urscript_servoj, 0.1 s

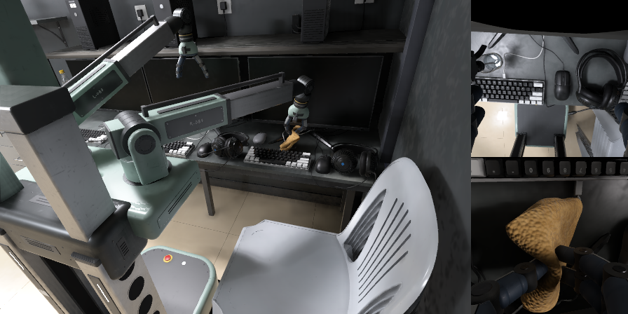R joints 35 87 270 14 -86 -126, 651 -524 843, 16 18 -97, -1 98 18, 5, tips 0 -9 145, 12 13 146, -12 13 146. L joints -20 111 248 0 -111 110, 635 -44 1111, 0 0 -100, 0 -100 0, 126, tips 0 75 145, 12 -74 147, -12 -74 147. Torso joints 603. Camera -469 -697 1433, 77 34 -54, 34 -93 -9
servoj([0.6148, 1.5247, 0.270, 0.2396, -1.5022, -2.2000]) # right
rq_move(244) # right
set_thumb([0.000, -0.009, 0.145]) # right
set_index([0.012, 0.013, 0.146]) # right
set_middle([-0.012, 0.013, 0.146]) # right
servoj([-0.3498, 1.9435, 0.248, 0.0002, -1.9429, 1.9212]) # left
rq_move(0) # left
set_thumb([0.000, 0.075, 0.145]) # left
set_index([0.012, -0.074, 0.147]) # left
set_middle([-0.012, -0.074, 0.147]) # left
set_torso([0.603])

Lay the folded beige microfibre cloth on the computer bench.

servoj([0.6401, 1.4931, 0.271, 0.2173, -1.4081, -2.2376]) # right
rq_move(255) # right
set_thumb([0.000, 0.004, 0.138]) # right
set_index([0.012, 0.000, 0.141]) # right
set_middle([-0.012, 0.002, 0.142]) # right
